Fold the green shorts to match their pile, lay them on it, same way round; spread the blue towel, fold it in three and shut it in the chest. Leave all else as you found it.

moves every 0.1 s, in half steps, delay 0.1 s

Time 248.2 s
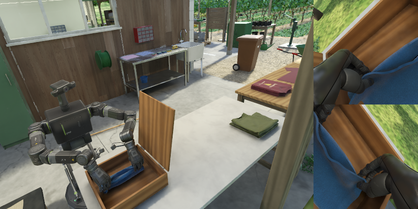C528 R407727433494600504584507447003t521535625i529554626m506551627r487548622l472549609e311679458 L447728464496600506446493584005t518467625i521446627m501449627r487453622l472451609e430688560

R504526489496500495500 L507524489495500497500
R503522492 L505524490
R502522493497500497500 L503520492
R502520493 L503520495497500497500
R500518494 L502518496
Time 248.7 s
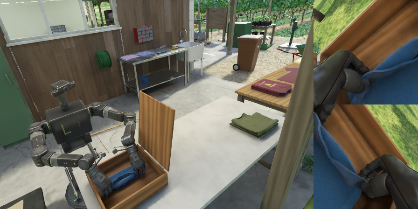C528 R409734431496600502585504447003t521535625i529554626m506551627r487548622l472549609e312682459 L449733461498600504446496584005t518467625i521446627m501449627r487453622l472451609e430691559

R500510497500500497500
R497506500
L498500501
hold
hold
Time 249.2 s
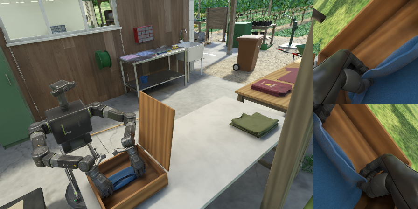C528 R409735431497600502585504447003t521535625i529554626m506551627r487548622l472549609e312683459 L449735461499600503446497584005t518467625i521446627m501449627r487453622l472451609e429692559

R497498500t497528488i490485494m499491495r500502500l499502501 L500494500t500470488i499518493m504510495r500497500l499498500
R499494498499498498500t495510496i492497498m498505499r500510501l498511502 L500490497497500500500t498488496i500500499m502497498r499487501l498490501
R500492497497498497500t495488500i495514500m498518500r499522502l499523501 L502488496t496510500i499486500m501479501r499477502l499478501
R500492494496500495500t497481500i499518499m499522501r499527500l501525499 L502490496496500498500t495518500i498479499m501478498r499472501l500476500
R500492494496500495500t497479500i498517498m499517499r501520499l502516499 L502492496496500495500t496519499i499480497m502480498r501483498
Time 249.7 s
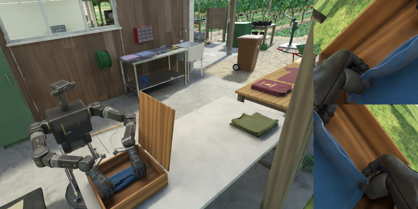C528 R410734430498600501585502447025t516527625i522567627m504567627r486568624l471570611e312683459 L450734460499600502446498584027t516474625i521433627m503431627r486431624l471431611e429692559

R502494496496500495500t498484499i499511498m500510498r501509498l502508499e500494500 L500492494495500497500t499511499i500488498m501491497r501492498l501491499
R502494496496500495500t499494499i499504499l501504499 L500494494495500497500t500502499i500496499m500498499l501495499
R502496496498500494500t500501500m500502500 L502494496495500497500i500501501
R502494496498500494500i500499500 L502496496495500497500
R502498496498500494500 L500496494495500497500
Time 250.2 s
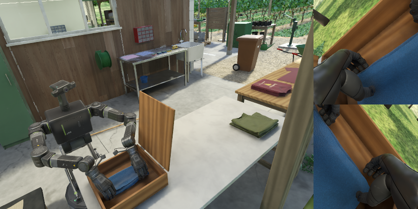C528 R411733428502600499585497447047t515515624i521577625m504577625r487577622l473579609e311682458 L451733459501600497446503584046t515484624i521423626m504423625r487423622l472421609e430693559

R503496497496500495500t500502500 L500498494495500497500
R503498497496500495500 L500496494496500495500
R505496496496500495500 L502498496496500495500
R505498496498500494500 L502498493495500497500
R505498496498500494500 L502498493495500497500
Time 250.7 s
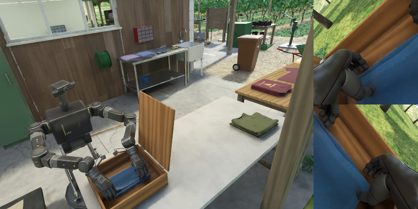C528 R413733427506600496585493447045t515517624i521577625m504577625r487577622l473579609e311683458 L452733457504600494446508584045t515484624i521424626m504423625r487423622l472421609e430693560

R506498498496500493500 L503496492495500497500
R511498491495500491500 L505496488493500495500
R514498485494500490500 L508496482492500494500e494498490
R517496480494500490500 L511496480489500493500
R517494480492500488500 L513494478488500492500
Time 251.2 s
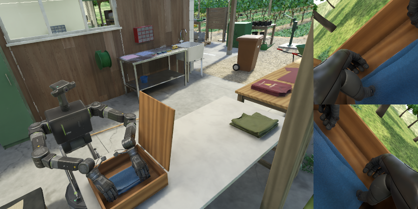C528 R416733424513599492584485448045t515517624i521577625m504577625r487577622l473579609e312684459 L454733453508599488446515583045t515484624i521424626m504423625r487423622l472421609e429693559

R515492484491500487500 L511494482488500492500
R512490490491500487500 L507492484488500492500
R505482493492500488500 L504486489489500493500
R499472498 L499480496492500494500
R497452503 L498464501
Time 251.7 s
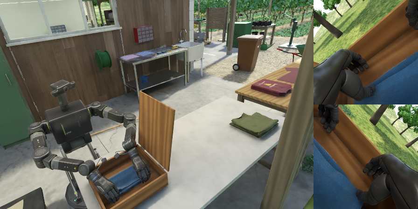C528 R420731421521597486582475449045t515517624i521577625m504577625r487577622l473579609e312685459 L456731450513597479447524581045t515484624i521424626m504423625r487423622l472421609e429695559

R495436504 L497448503
R494432505 L497438503
R490438506501500502500 L494436505
R485442510503500503500e497466497 L491440508501500502500
R478444514504500505500e492464494 L489442512503500503500
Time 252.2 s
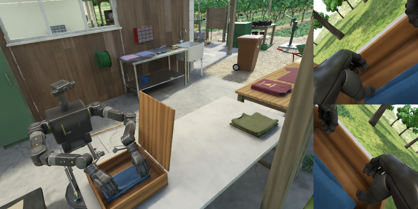C528 R419717422521597487582476449045t515517624i521577625m504577625r487577622l473579609e311678458 L456719450514597479448525581045t515484624i521424626m504423625r487423622l472421609e430690559

R470444520502500506500 L484448519505500503500
R463446524502500506500 L480448525505500503500e507468508
R455446528504500505500 L474448531505500503500
R449448530505500506500 L471448533505500503500
R446450533505500506500 L467450539507500505500
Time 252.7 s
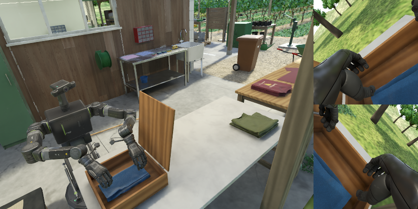C528 R410705428517598489583480448045t515517624i521577625m504577625r487577622l473579609e303670454 L452707456511598483447521582045t515484624i521424626m504423625r487423622l472421609e432683562

R445454534504500507500 L466452540507500505500
R444456533504500507500 L466452543505500503500
R444460533e458472488 L464454541505500503500
R447462530504500505500e461472491 L466456540505500503500
R448466529504500505500 L467458539507502505500
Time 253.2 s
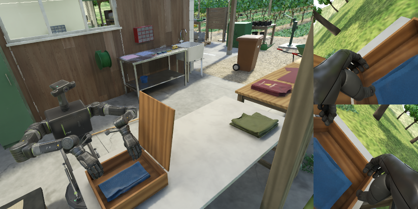C528 R398695436512599492584485448045t515517624i521577625m504577625r487577622l473579609e292663451 L444697466508599487446515583045t515484624i521424626m504423625r487423622l472421609e434679567

R450468527505500506500 L470460539507504502500
R450468527505500506500 L470460539507504502500
R447470527505500506500 L472460538505504503500
R447470527502498506500 L469462537507506505500
R446474526502498506500 L472464538505506503500
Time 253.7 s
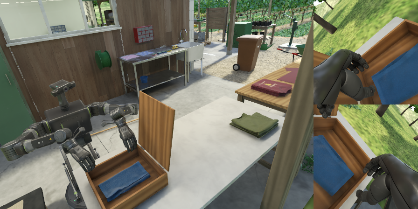C528 R386689442508600495585491447045t515517624i521577625m504577625r487577622l473579609e284659449 L437688475505599491449510585045t515484624i521424626m504423625r487423622l472421609e435674571

R447474524502500506500 L470466539505506503500
R447476524504500505500e465482499 L472468538505504503500e502478514
R450478525504500505500 L470468536505504503500
R449480523 L472470535505504503500
R451482523502500506500 L472472535505506503500
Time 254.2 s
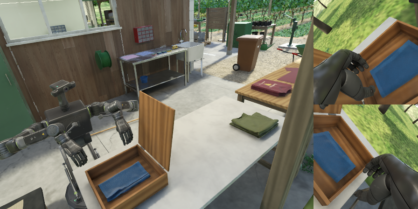C528 R374684448504600497585495448045t515517624i521577625m504577625r487577622l473579609e275656449 L431681484503600495452505587045t515484624i521424626m504423625r487423622l472421609e435670575

R452484520 L475476535
R454486521504500505500 L476476534504504502500
R456486519503500503500 L478478532504504502500
R459488520503500503500 L477480528505504503500
R460492518501500504500 L478482527504504502500
